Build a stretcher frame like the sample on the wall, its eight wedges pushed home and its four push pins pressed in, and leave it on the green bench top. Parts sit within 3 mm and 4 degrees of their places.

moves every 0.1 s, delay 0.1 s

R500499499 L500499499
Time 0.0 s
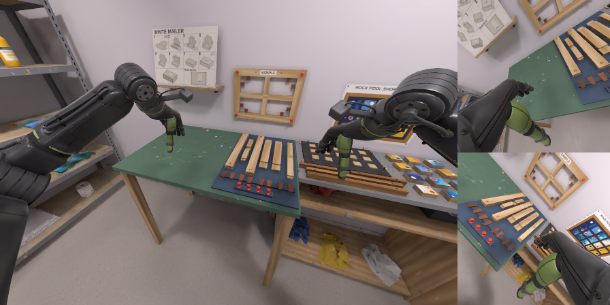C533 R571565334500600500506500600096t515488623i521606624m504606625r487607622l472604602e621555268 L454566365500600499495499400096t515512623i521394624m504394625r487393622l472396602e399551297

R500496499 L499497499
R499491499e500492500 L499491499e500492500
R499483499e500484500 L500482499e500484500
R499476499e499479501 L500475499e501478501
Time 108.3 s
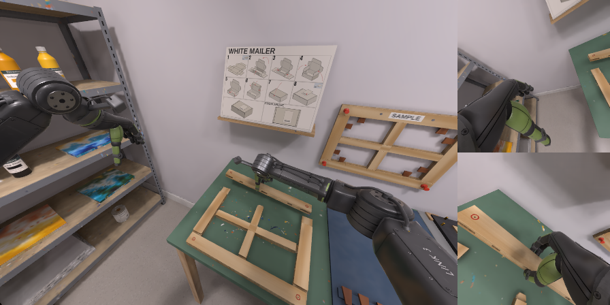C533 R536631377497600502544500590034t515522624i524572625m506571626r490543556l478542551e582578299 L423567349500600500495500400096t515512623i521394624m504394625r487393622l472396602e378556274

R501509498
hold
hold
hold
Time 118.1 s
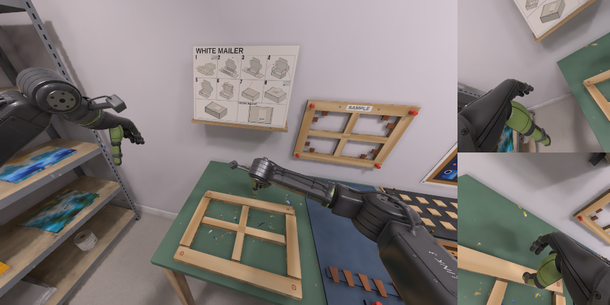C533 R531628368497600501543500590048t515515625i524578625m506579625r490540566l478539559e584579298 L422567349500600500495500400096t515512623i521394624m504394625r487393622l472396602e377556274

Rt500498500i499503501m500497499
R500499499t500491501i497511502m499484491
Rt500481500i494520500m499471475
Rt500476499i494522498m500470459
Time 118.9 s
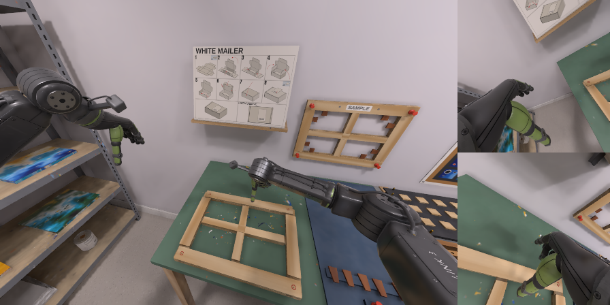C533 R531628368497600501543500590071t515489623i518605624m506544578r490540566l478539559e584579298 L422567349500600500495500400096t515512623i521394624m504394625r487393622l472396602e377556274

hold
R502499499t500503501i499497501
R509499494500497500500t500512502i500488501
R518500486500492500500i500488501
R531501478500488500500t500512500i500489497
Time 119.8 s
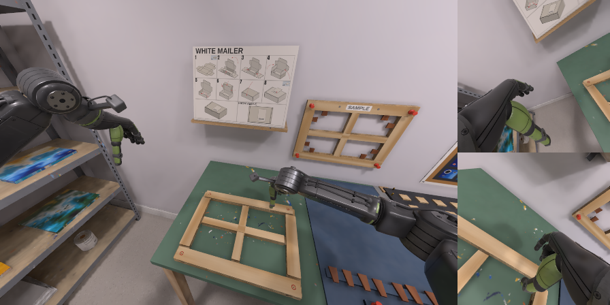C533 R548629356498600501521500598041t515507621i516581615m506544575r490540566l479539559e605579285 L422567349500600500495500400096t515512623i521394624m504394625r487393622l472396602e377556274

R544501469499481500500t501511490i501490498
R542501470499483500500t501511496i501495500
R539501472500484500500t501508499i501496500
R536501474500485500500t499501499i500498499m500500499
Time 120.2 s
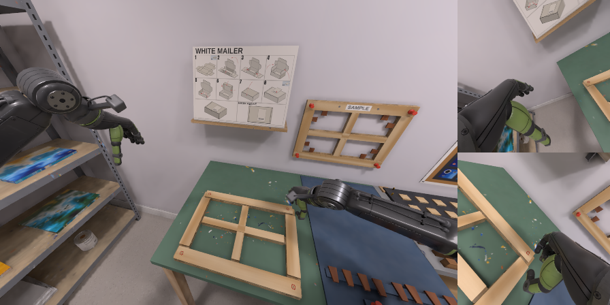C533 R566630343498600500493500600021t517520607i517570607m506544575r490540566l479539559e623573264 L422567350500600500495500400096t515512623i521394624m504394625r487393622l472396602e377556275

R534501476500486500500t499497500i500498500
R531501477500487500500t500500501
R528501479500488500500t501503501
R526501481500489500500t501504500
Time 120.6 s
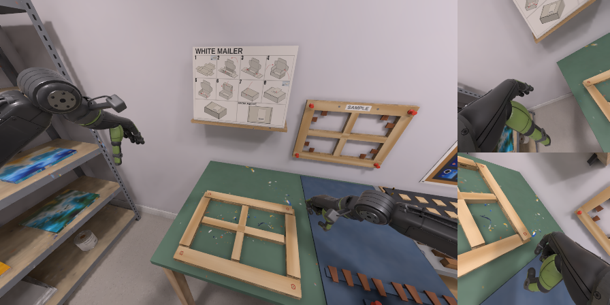C533 R581631332498600500473500596019t516522606i517568607m506544574r490540566l479539559e630569247 L422567350500600500495500400096t515512623i521394624m504394625r487393622l472396602e377556275

R523501483500490500500t500503499i500496499
R522500484500490500500i500500501m500500501
R521500484500490500500t500501500i500501500
R521500484500491499500
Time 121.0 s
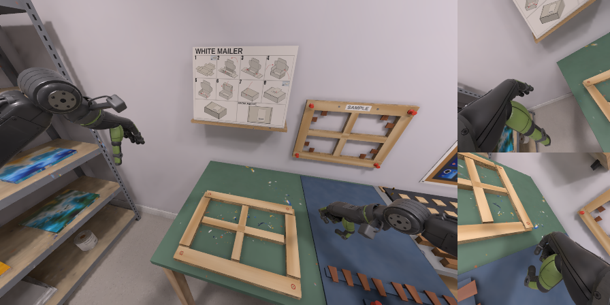C533 R591632325498600500458499591014t517526606i517566607m506544574r490540566l479539559e632565236 L422567350500600500495500400096t515512623i521394624m504394625r487393622l472396602e377556275

R521500483500491499500
R520500484500491500500
R521500484500491500500
R523501483500490500500
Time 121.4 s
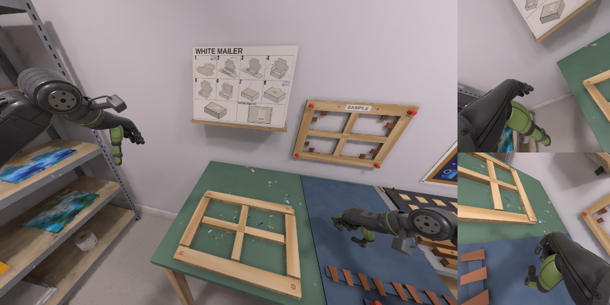C533 R601632318499600500446500584014t517526606i517568607m506544575r490540566l479539559e633563229 L422567350500600500495500400096t515512623i521394624m504394625r487393622l472396602e377556275

R526501481500489500500
R528501478500488500500
R530500477500487500500
R532500476500486499500
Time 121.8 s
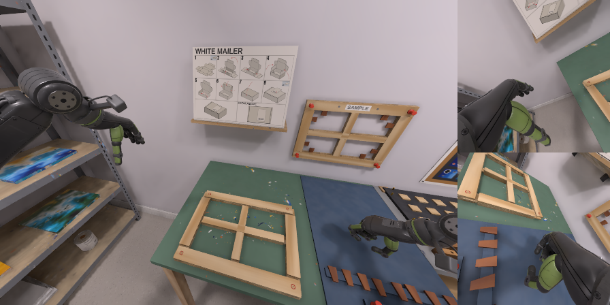C533 R612633310499600500434500575014t517526606i517568607m506544575r490540566l479539559e633561224 L422567350500600500495500400096t515512623i521394624m504394625r487393622l472396602e377556275

R535501474500484499500
R538501472500483500500
R541501470501482500500
R543502469501482500500
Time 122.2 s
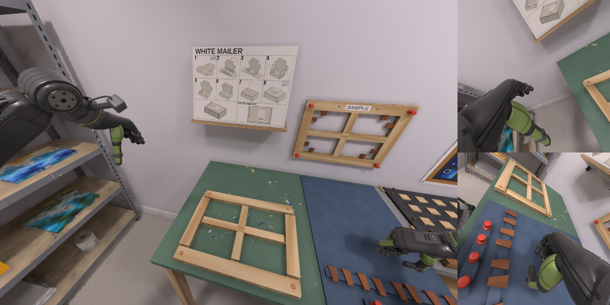C533 R627634299500600500419500558014t517526606i517568607m506544575r490540566l479539559e633559221 L422567350500600500495500400096t515512623i521394624m504394625r487393622l472396602e377556275

R543502468500482500500
R540504471500483499500
R536507474500484499500
R523512483500489499500
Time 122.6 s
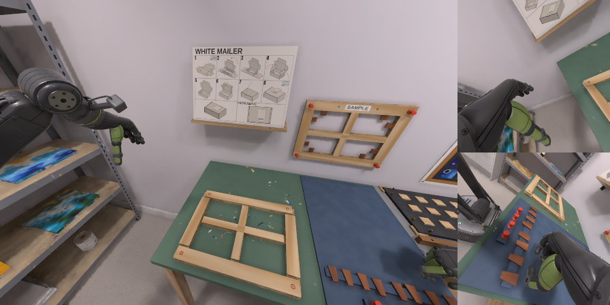C533 R645635286500600501406499535014t517526606i517568607m506544575r490540566l479539559e633560223 L422567350500600500495500400096t515512623i521394624m504394625r487393622l472396602e377556275

R508517493
R500513498
R499504499
hold
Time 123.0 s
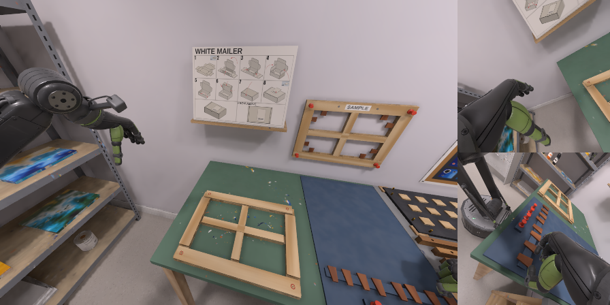C533 R652641281500600501403500526014t517526606i517568607m506544575r490540566l479539559e633563228 L422567350500600500495500400096t515512623i521394624m504394625r487393622l472396602e377556275

R499498500500500500500
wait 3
R499499499
hold
R498499499
R497499499
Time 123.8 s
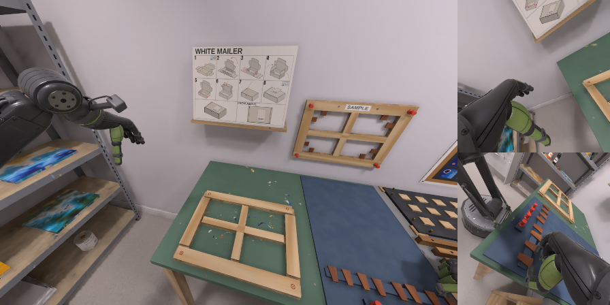C533 R652641281500600500403500526014t517526606i517568607m506544575r490540566l479539559e633563228 L422567350500600500495500400096t515512623i521394624m504394625r487393622l472396602e377556275

hold
hold
R501505498501500502500
R502511497502500503500
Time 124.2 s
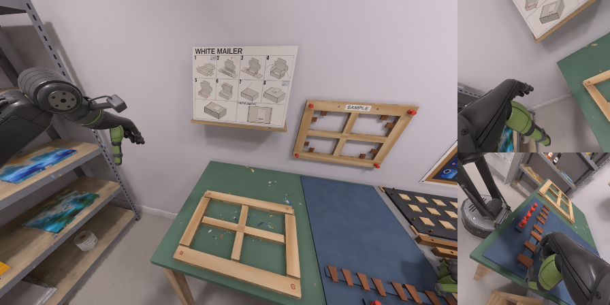C533 R651642281500600501403500526014t517526606i517568607m506544575r490540566l479539559e633563227 L422567350500600500495500400096t515512623i521394624m504394625r487393622l472396602e377556275

R501511498501500502500
R500506499
R499502499
R499500499
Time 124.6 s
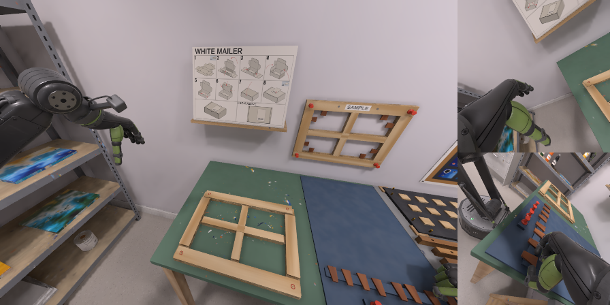C533 R652646281497600502403497526014t517526606i517568607m506544575r490540566l479539559e632565230 L422567350500600500495500400096t515512623i521394624m504394625r487393622l472396602e377556275

hold
hold
Rt500505500i500495500
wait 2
Ri501495500
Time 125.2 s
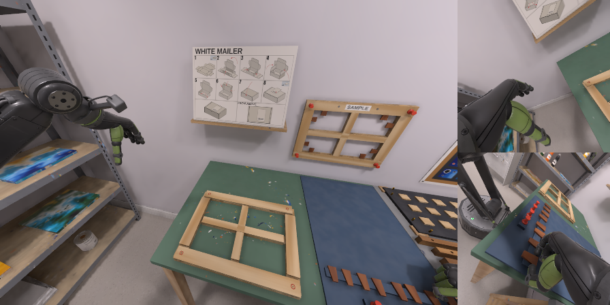C533 R652646281497600502403497526010t517529607i518565608m506544575r490540566l479539559e632566230 L422567350500600500495500400096t515512623i521394624m504394625r487393622l472396602e377556275

Rt500498500i500499500
Rt501501498i501496498m500500498r500500499l500500499
Rt501505497i501495497m500500497r500500497l501500497
Rt501505498m500500497
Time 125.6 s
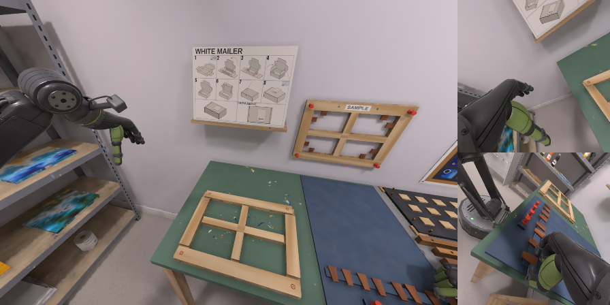C533 R652646281497600502403497526009t517529607i518563608m506544574r490540566l478539559e633565230 L422567350500600500495500400096t515512623i521394624m504394625r487393622l472396602e377556275

Rt500507497i501492497m500500497r500500497
Rt500507497m500500497r500500497l501501498
Ri501491497m500500497l501501498
Rm500500497r500500497l500500498
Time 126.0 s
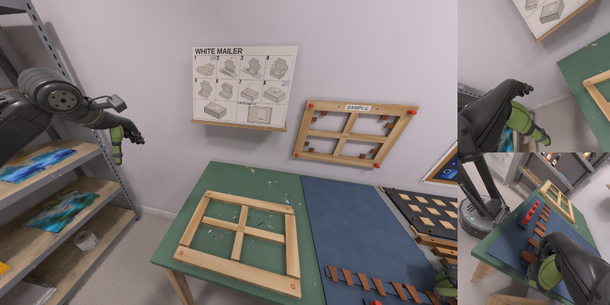C533 R652646281497600502403497526008t518530607i518563608m507544570r490540562l479539556e633565230 L422567350500600500495500400096t515512623i521394624m504394625r487393622l472396602e377556275

Rm500500497r500500497l500500498
hold
Rt500508496m500500497r500501498l500501498
R499498499
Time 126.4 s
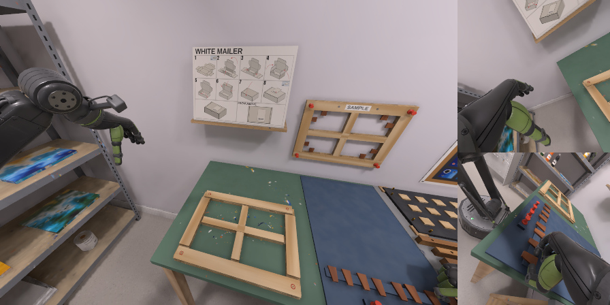C533 R652646281497600502403497526008t518530607i518563608m507544566r490540559l479540553e633565230 L422567350500600500495500400096t515512623i521394624m504394625r487393622l472396602e377556275

R499489499
R498479500m500501498r499501499l500501499
R492473504500497500500
R483474509500493500500
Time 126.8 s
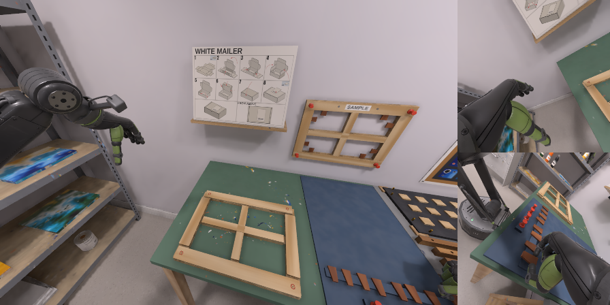C533 R651641281497600502403497525009t518530607i518563608m507544564r490541557l478541552e633564228 L422567350500600500495500400096t515512623i521394624m504394625r487393622l472396602e377556275

R469483516500487500500i502491495r500501499
R458493522500483500500
R454498526500481500500
R453499526500480500500
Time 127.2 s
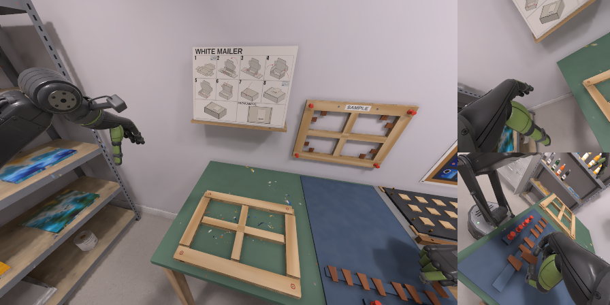C533 R637635289497600501400497505009t518530607i518563608m507545563r490542556l478541551e633563228 L422567350500600500495500400096t515512623i521394624m504394625r487393622l472396602e377556275

R453499526499481500500e498506527
R453499525499481500500e496505531
R453498525500481500500e494506534
R453499525500481500500
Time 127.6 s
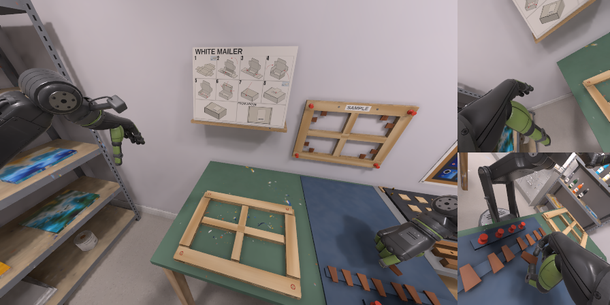C533 R617635301498600499403497475009t518530607i518563608m507545563r490542556l478541551e632566240 L422567350500600500495500400096t515512623i521394624m504394625r487393622l472396602e377556275

R453499525500481500500
R453499525500480500500
R453499525500480500500
R453499525500481500500e477505545
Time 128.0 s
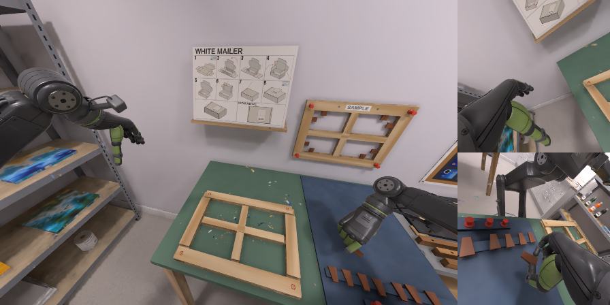C533 R596635312498600498415498448009t518530607i518563608m507545563r490542556l478541551e627570256 L422567350500600500495500400096t515512623i521394624m504394625r487393622l472396602e377556275

R453499525501481500500e473502546
R454498525501481500500
R454499525500481500500
R453499525500481500500
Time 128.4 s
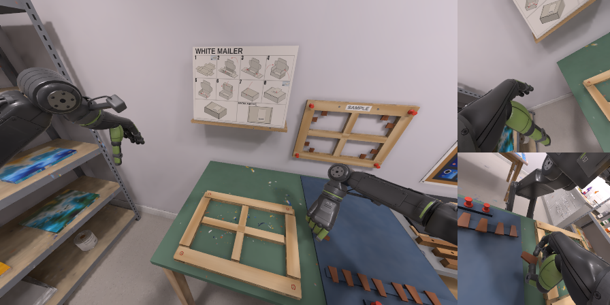C533 R576635324499600498433498425009t518530607i518563608m507545563r490542556l478541551e616572276 L422567350500600500495500400096t515512623i521394624m504394625r487393622l472396602e377556274

R453499525500481500500
R454499525501481500500
R455500524501481500500e445500533
R460503521501483500500e444501529
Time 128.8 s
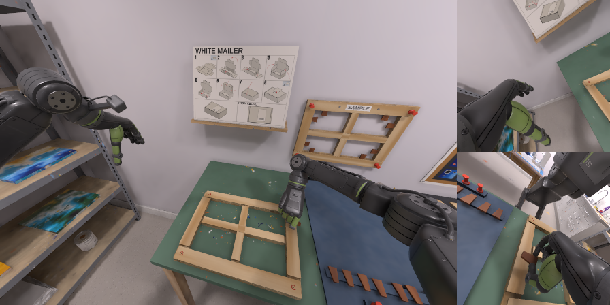C533 R556635335500600498458498409009t518530607i518563608m507545563r490542556l478541551e596574293 L422567349500600500495500400096t515512623i521394624m504394625r487393622l472396602e377556274

R472510514500489500500e456505517
R487518506500494500500e472508508
R497519501
R501516499
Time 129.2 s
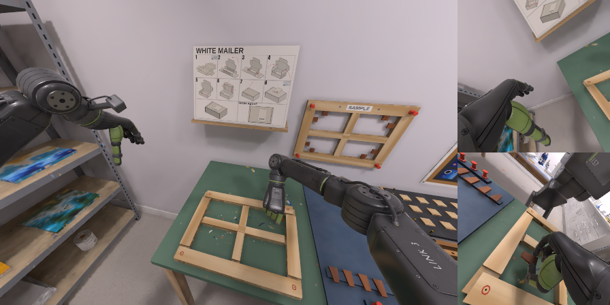C533 R546640341501600498472498404009t518530607i518563608m507545563r490542556l478541551e578576301 L422567349500600500495500400096t515512623i521394624m504394625r487393622l472396602e378556274

R501509499
hold
hold
hold
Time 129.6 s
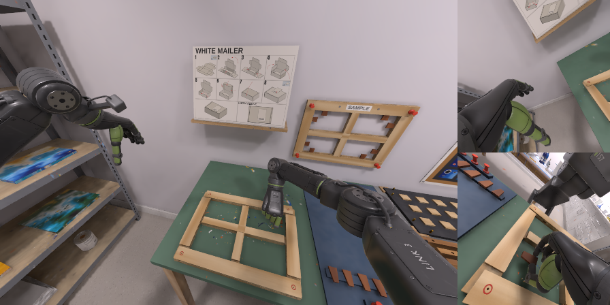C533 R546644341501600498472498404009t518530607i518563608m507545563r490542556l478541551e576578301 L422567349500600500495500400096t515512623i521394624m504394625r487393622l472396602e377556274

hold
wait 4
R502499498
R503499498
hold
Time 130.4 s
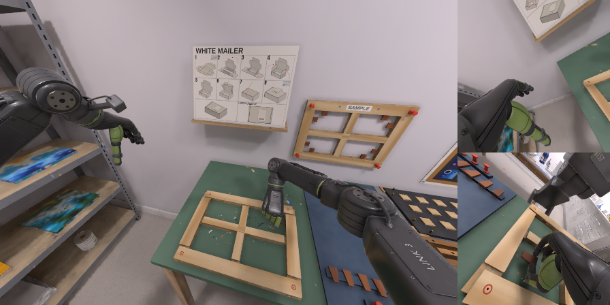C533 R546644341501600498472498404009t518530607i518563608m507545563r490542556l478541551e576578301 L422567349500600500495500400096t515512623i521394624m504394625r487393622l472396602e377556274

R501499499
hold
hold
R503503499
R505507498499500500500
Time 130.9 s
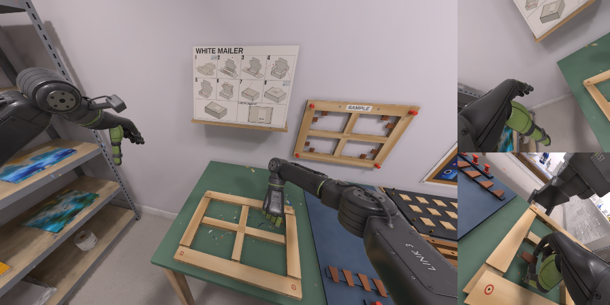C533 R547644341501600498472498404009t518530607i518563608m507545563r490542556l478541551e576578301 L422567349500600500495500400096t515512623i521394624m504394625r487393622l472396602e377556274

R506508498
R506506498499499500500
R505503498
hold
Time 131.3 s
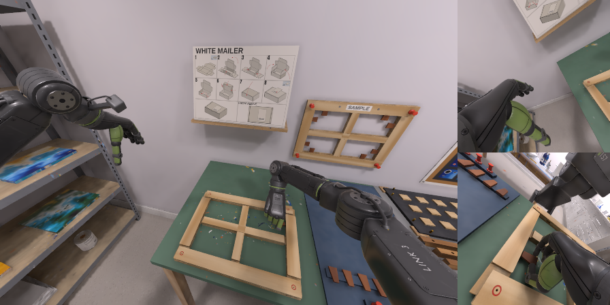C533 R549648341501600496473497404009t518530607i518563608m507545563r490542556l478541551e575580301 L422567349500600500495500400096t515512623i521394624m504394625r487393622l472396602e377556274

R503499498
R503499498
R503500498
R503500498
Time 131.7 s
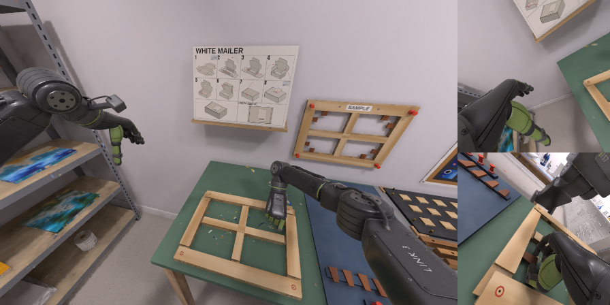C533 R550648340501600496473497404009t518530607i518563608m507545563r490542556l478541551e576580301 L422567349500600500495500400096t515512623i521394624m504394625r487393622l472396602e377556274

R503500498
hold
R503499498
hold
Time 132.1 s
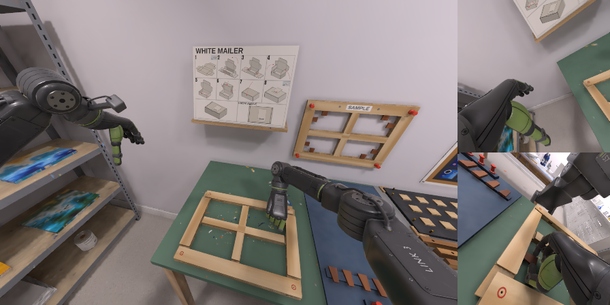C533 R551648340501600496473497404009t518530607i518563608m507545563r490542556l478541551e576580301 L422567349500600500495500400096t515512623i521394624m504394625r487393622l472396602e377556274

R502499498
hold
R501499499
hold
hold
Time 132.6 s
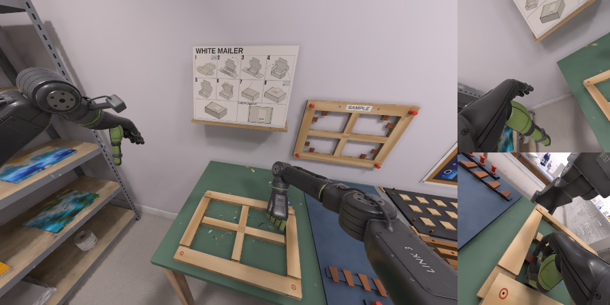C533 R551648340501600496473497404009t518530607i518563608m507545563r490542556l478541551e577580300 L422567349500600500495500400096t515512623i521394624m504394625r487393622l472396602e377556274

R502499498
R504499498t499507497r500501499
R505499498
R505499497
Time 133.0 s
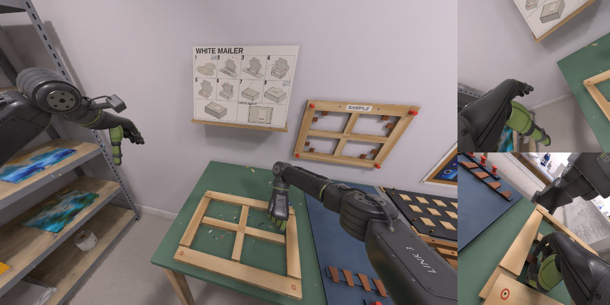C533 R552648340501600496473497404009t517530607i518563608m507545563r490543556l478541551e577580300 L422567349500600500495500400096t515512623i521394624m504394625r487393622l472396602e377556274

R505499497
R504499498
R503499498
hold
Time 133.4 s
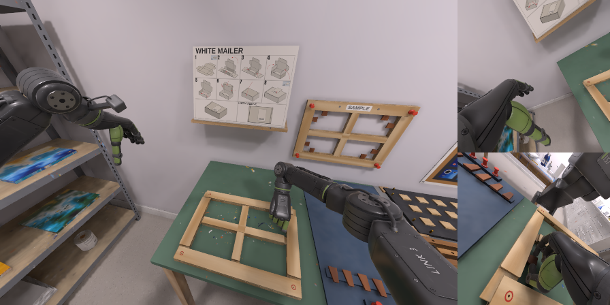C533 R553648339501600496473497404009t516530607i518562608m507545563r490543556l478541551e579580300 L422567349500600500495500400096t515512623i521394624m504394625r487393622l472396602e377556274

hold
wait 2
R503499499499505500500
R505499499499509501500
R504499499500507501500
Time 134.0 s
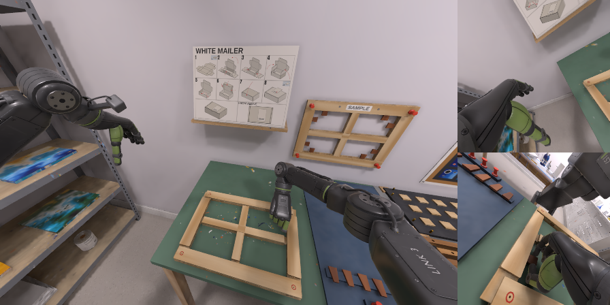C533 R554648339501600496470496405009t516530607i518562608m507545563r490543556l478541551e579580299 L422567349500600500495500400096t515512623i521394624m504394625r487393622l472396602e377556274

hold
R501499499
hold
hold
R502499498t501507496
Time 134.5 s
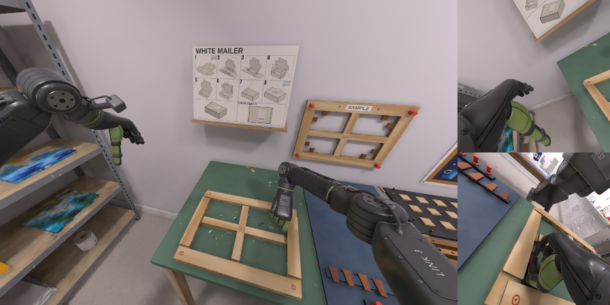C533 R555648339500600495464496407009t516530607i518562608m507545563r490543556l478541551e581581299 L422567349500600500495500400096t515512623i521394624m504394625r487393622l472396602e377556274

R502499498501501499500
hold
R501499499500500500500
hold
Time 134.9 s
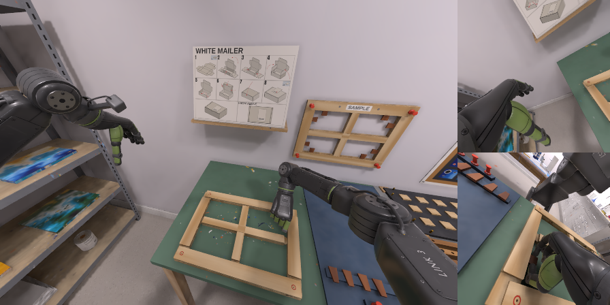C533 R555648339501600496463497407009t517530607i518562608m507545563r490543556l478541551e582581298 L422567349500600500495500400096t515512623i521394624m504394625r487393622l472396602e377556274

hold
hold
Rt501504498i501495498
Rt499500500i500499500
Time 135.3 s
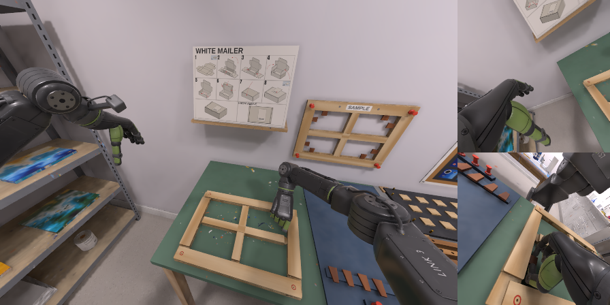C533 R555648339501600496464496407009t517530607i518562608m507545563r490543556l478541551e582581299 L422567349500600500495500400096t515512623i521394624m504394625r487393622l472396602e377556274

Rt500498500i500502500
Rt500497500i500503500
hold
Rt500499500i499502500m500499505r500498504l500499502
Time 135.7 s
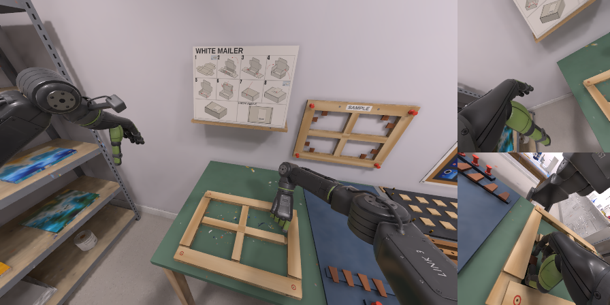C533 R555648339501600496464496407012t517528607i518565608m507545563r490543556l478541551e582581299 L422567349500600500495500400096t515512623i521394624m504394625r487393622l472396602e377556274

Rt500501500m500499506r500499504l501497503
Rm500499507r500499503l501498505
R501496499t500501499m500500505r500498503l500500503
R501491499m500500504r500498504l500500503
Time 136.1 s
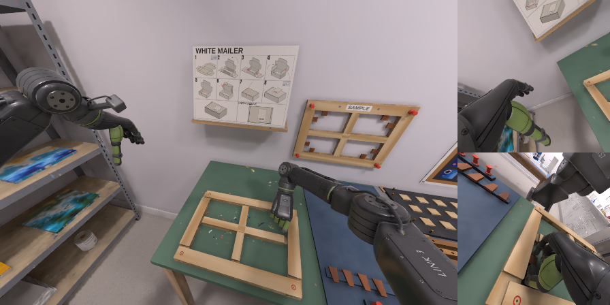C533 R555648339501600496464496407012t517528607i517566608m507544570r490541560l479539555e582581299 L422567349500600500495500400096t515512623i521394624m504394625r487393622l472396602e377556274

R501487498m500500503
R501486498m500500502l500500502
R501490499r500500502l500500502
R501495499m500500501
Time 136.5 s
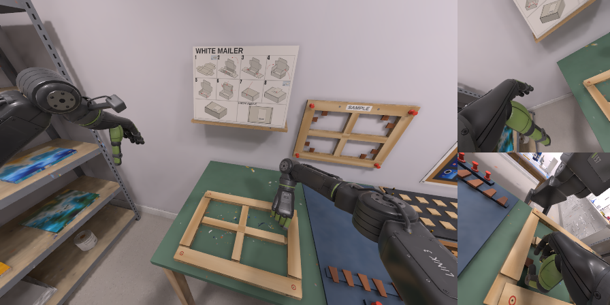C533 R555643339501600496463497407011t517528606i517566608m507544573r490539563l478539558e584579298 L422567349500600500495500400096t515512623i521394624m504394625r487393622l472396602e377556274

Rr500500502
Rr500501501l501500501
Rr500501501
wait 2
R501488499t500498500i500502499
